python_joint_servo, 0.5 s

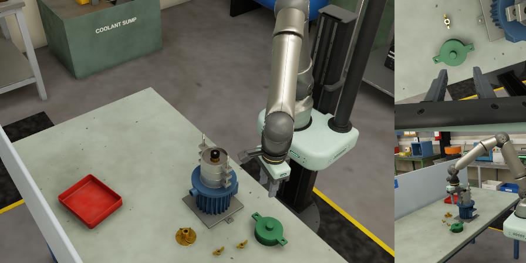R joints -9 20 27 105 -11 57 59, 452 243 209, 0 0 -100, -33 -94 0, 41. Torso joints 461. Base. Camera 1121 710 1117, -49 -57 -66, -76 65 1
arm.servo_j([-0.152, 0.355, 0.466, 1.831, -0.190, 0.998, 1.031])
arm.gripper.move(0.041)
torso.move(0.461)
base.move(0.000, 0.000, 0.000)

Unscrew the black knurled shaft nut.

arm.servo_j([-0.020, 0.209, 0.361, 1.739, -0.076, 1.208, 1.113])
